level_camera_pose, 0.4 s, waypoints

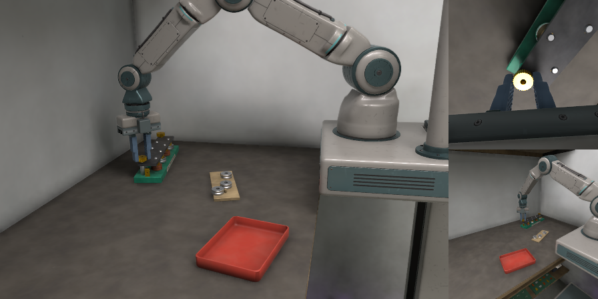R -245 376 1125, -1 100 0, 83 1 56, 26. Base. Camera 1252, -1 31 95, 100 3 0
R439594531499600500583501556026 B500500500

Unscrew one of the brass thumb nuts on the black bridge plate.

R438594531500600500504500600000
